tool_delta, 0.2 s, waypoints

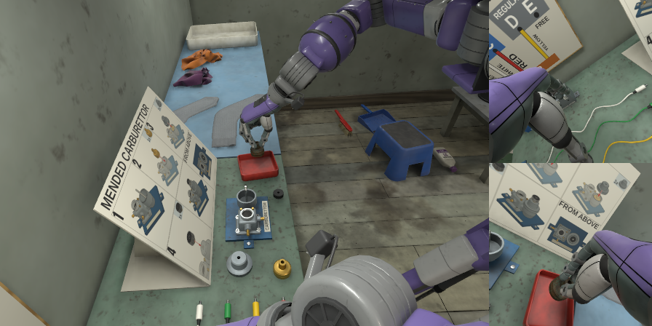R 4 508 676, 0 100 0, -99 0 11, 6, tips 15 34 124, 24 52 126, 6 57 126, -11 43 56. L -39 422 110, 0 100 0, 100 0 2, 96, tips 15 12 123, 21 -106 124, 4 -106 125, -13 -107 122. Camera 623, -4 65 76, 100 6 0

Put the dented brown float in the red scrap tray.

R489498527500500504494t500514496i498493497m500492496r500500500 L500500500
